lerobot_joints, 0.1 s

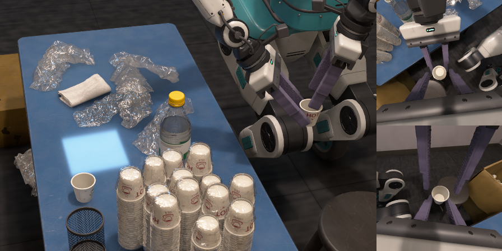R joints -33 116 -14 132 38 5 30, 348 -222 576, 35 60 -72, 87 -50 0, 43. L joints 85 -14 -86 72 -88 81 -35, 356 -207 634, -13 -23 -97, -86 50 0, 64. Torso joints 71. Camera 1278 -889 1387, -73 30 -61, 35 94 4
{"right_j1.pos": -32.7, "right_j2.pos": 116.1, "right_j3.pos": -13.8, "right_j4.pos": 132.4, "right_j5.pos": 38.4, "right_j6.pos": 5.4, "right_j7.pos": 30.2, "right_grip.pos": 33, "left_j1.pos": 84.6, "left_j2.pos": -13.7, "left_j3.pos": -86.2, "left_j4.pos": 72.0, "left_j5.pos": -88.1, "left_j6.pos": 80.7, "left_j7.pos": -35.3, "left_grip.pos": 50, "t1.pos": 71.4}

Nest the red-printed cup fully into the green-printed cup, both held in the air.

{"right_j1.pos": -32.6, "right_j2.pos": 116.1, "right_j3.pos": -13.9, "right_j4.pos": 132.4, "right_j5.pos": 38.4, "right_j6.pos": 5.4, "right_j7.pos": 30.2, "right_grip.pos": 33, "left_j1.pos": 84.0, "left_j2.pos": -13.9, "left_j3.pos": -86.7, "left_j4.pos": 71.7, "left_j5.pos": -88.5, "left_j6.pos": 80.2, "left_j7.pos": -35.5, "left_grip.pos": 50, "t1.pos": 71.4}
